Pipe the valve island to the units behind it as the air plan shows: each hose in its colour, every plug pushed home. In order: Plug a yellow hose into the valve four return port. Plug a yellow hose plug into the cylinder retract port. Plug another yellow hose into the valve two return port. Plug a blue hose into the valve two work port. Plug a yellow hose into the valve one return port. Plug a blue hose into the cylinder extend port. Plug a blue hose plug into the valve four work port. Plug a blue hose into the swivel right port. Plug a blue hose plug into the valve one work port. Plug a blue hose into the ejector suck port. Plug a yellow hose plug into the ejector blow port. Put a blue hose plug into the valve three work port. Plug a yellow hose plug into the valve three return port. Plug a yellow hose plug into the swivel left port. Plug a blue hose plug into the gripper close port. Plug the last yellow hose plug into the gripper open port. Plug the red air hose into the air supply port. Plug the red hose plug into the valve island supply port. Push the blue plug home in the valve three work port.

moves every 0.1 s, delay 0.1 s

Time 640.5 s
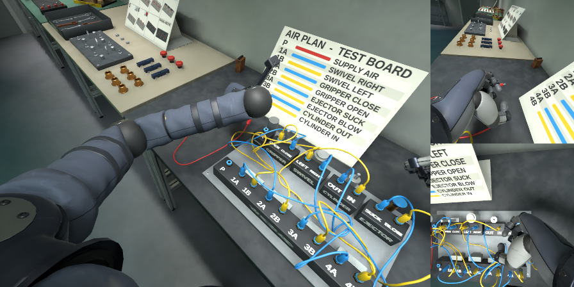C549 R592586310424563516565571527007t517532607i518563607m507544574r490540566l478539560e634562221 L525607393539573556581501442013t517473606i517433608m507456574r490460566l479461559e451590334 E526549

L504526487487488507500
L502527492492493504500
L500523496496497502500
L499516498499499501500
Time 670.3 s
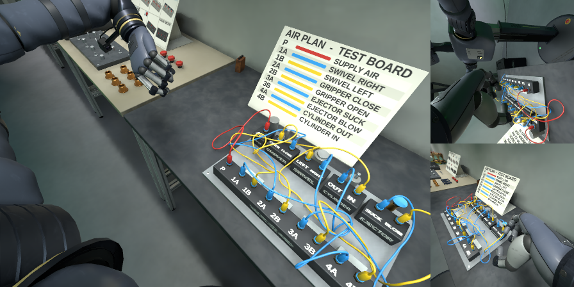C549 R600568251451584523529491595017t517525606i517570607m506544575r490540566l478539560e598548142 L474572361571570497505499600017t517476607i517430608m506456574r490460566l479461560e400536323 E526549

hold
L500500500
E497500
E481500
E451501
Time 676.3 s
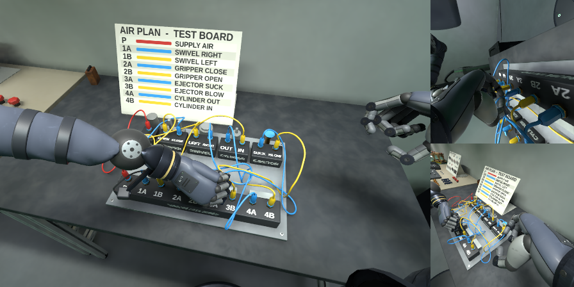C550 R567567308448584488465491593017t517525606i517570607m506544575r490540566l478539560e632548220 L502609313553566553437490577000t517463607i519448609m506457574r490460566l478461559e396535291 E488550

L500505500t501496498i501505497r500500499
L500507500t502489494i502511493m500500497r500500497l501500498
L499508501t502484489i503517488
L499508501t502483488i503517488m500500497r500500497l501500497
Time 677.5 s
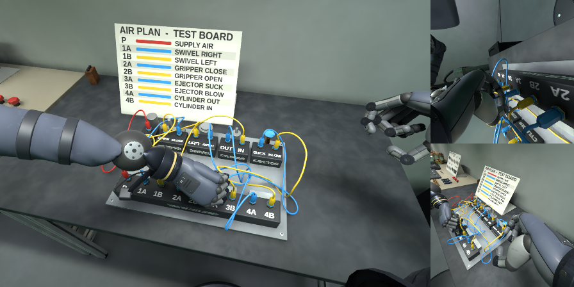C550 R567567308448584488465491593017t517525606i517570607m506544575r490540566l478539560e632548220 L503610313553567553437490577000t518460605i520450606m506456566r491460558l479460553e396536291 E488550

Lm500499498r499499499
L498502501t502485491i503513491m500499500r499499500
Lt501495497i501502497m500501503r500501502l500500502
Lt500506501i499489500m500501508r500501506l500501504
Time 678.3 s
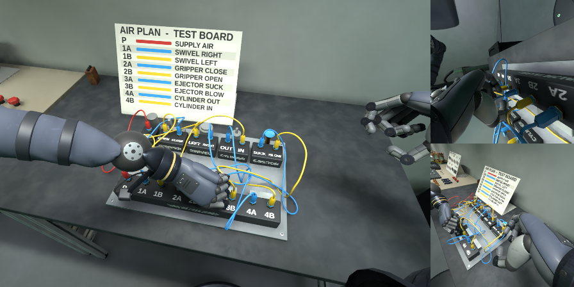C550 R567567308448584488465491593017t517525606i517570607m506544575r490540566l478539560e632548220 L502611313553566553437490577011t517471607i518434608m506457573r490460563l479461558e396536291 E488550

Lt500500499i500501500m500500501r500500502
Lr500500502
Lt500499500
L498498496
L495495489
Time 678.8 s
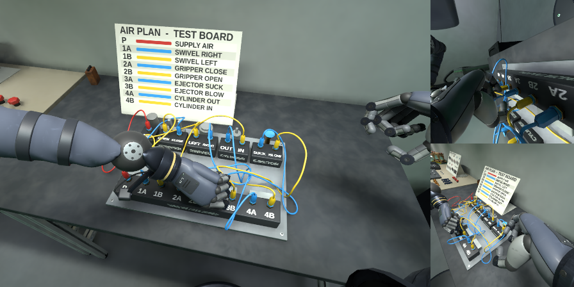C550 R567567308448584488465491593017t517525606i517570607m506544575r490540566l478539560e632548220 L502611313553566553437490577012t517472606i517434608m506457574r490460566l479461560e396536291 E488550

L490488483
L484479480
L477468481
L470458486
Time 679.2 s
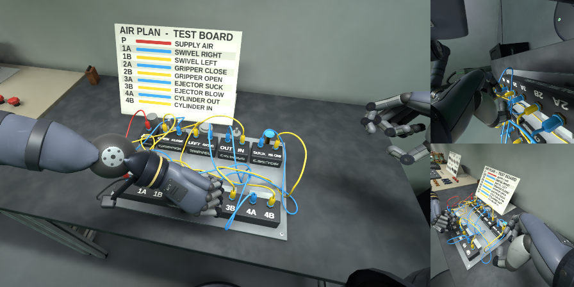C550 R567567308448584488465491593017t517525606i517570607m506544575r490540566l478539560e632548220 L497604306553566553437490577011t517472606i517434608m506457574r490460566l479461560e392531286 E488550

L461458493499501500500
L451465500498501500500
L443474506498502500500
L438481510498502500500
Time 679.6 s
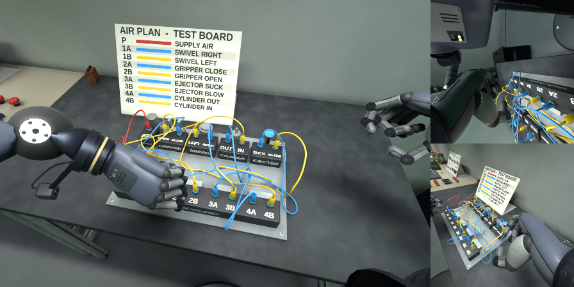C550 R567567308448584488465491593017t517525606i517570607m506544575r490540566l478539560e632548220 L479587303554567552437491577011t517472606i517434608m506457574r490460566l479461560e376528266 E488550

L437486511497502500500
L437488512
L437490513498502500500e491508472
L437491513497502500500
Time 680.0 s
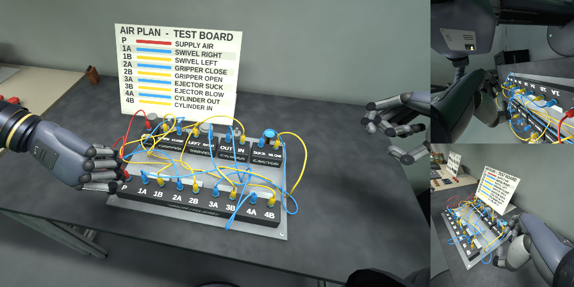C550 R567567308448584488465491593017t517525606i517570607m506544575r490540566l478539560e632548220 L452581308555568548439493579011t517472606i517434608m506457574r490460566l479461560e365536246 E488550

L437492514497502501500
L438493513497502501500
L444494512
L451494511498501501500
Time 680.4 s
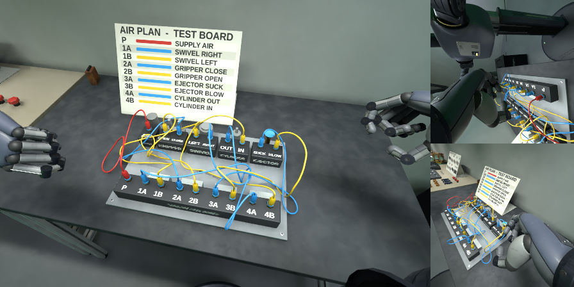C550 R567567308448584488465491593017t517525606i517570607m506544575r490540566l478539560e632548220 L426578312557569544442496581011t517472606i517434608m506457574r490460566l479461560e363538239 E488550

L458495509498501501500e502495507
L466496507498501500500
L474497506
L482498504
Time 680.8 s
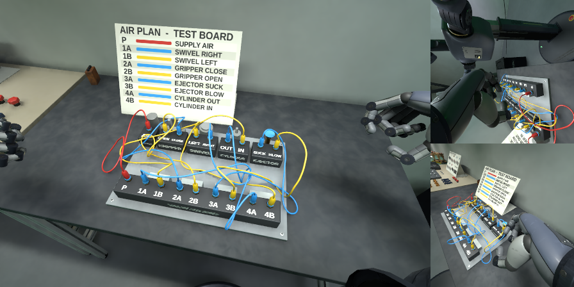C550 R567567308448584488465491593017t517525606i517570607m506544575r490540566l478539560e632548220 L409575316558570541443499582011t517472606i517434608m506457574r490460566l479461560e364537240 E488550

L489499503
L495500501499500501500
L499500500
hold
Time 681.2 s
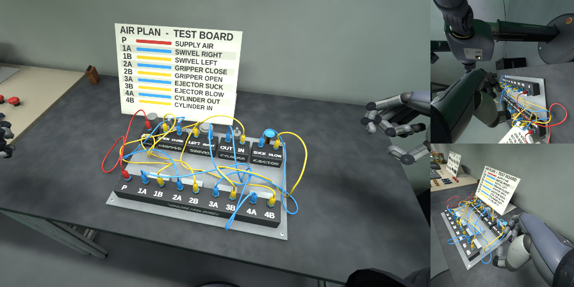C550 R567567308448584488465491593017t517525606i517570607m506544575r490540566l478539560e632548220 L405575316558571541443499582011t517472606i517434608m506457574r490460566l479461560e364537242 E488550

hold
hold
hold
hold
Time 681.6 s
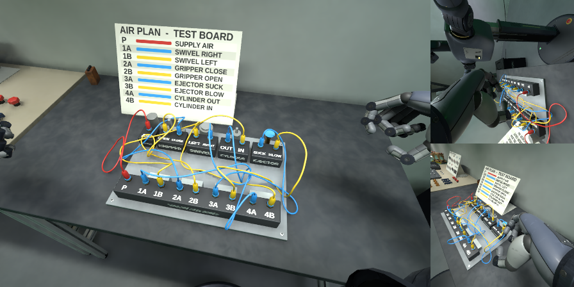C550 R567567308448584488465491593017t517525606i517570607m506544575r490540566l478539560e632548220 L405575316558571541443499582011t517472606i517434608m506457574r490460566l479461560e364537242 E488550

hold
hold
hold
hold
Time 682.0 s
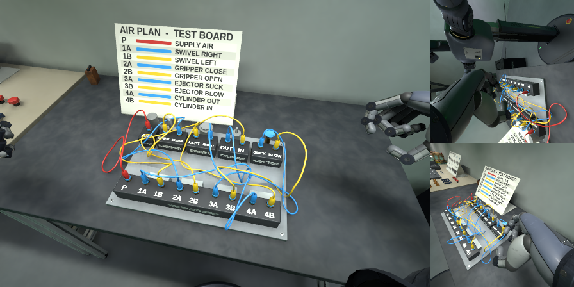C550 R567567308448584488465491593017t517525606i517570607m506544575r490540566l478539560e632548220 L405575316558571541443499582011t517472606i517434608m506457574r490460566l479461560e364537242 E488550

done
